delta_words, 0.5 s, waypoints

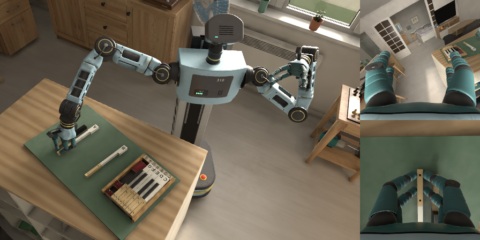R -397 1149 746, -23 93 -27, -77 0 64, 10, tips 19 -13 131, 19 14 131, -19 14 131, -19 -13 131. L 531 744 874, -60 8 -79, -70 42 58, 112, tips 19 66 131, 19 -66 131, -19 -66 131, -19 66 131. Base. Camera 1184, 9 76 64, 99 -12 0

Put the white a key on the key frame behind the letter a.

R down 1 close 10t500508500i500492500m500500500r500499500 L right 0 tipaway 0 B500500500
